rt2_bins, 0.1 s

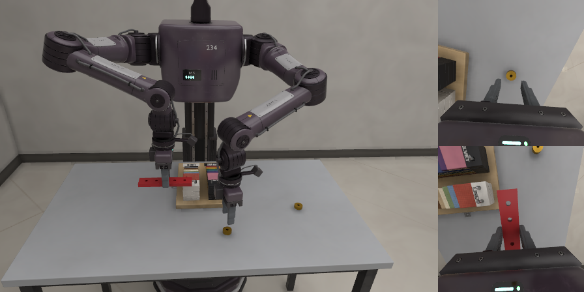R 383 -125 987, 1 0 -100, 100 -2 1, 35. L 480 68 914, 0 0 -100, 99 17 0, 43. Base. Camera 1225 -48 1553, -88 9 -47, 9 100 3

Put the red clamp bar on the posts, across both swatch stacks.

0 116 145 128 128 128 129 255 128 128 128 128 128 128 155 128 128 128
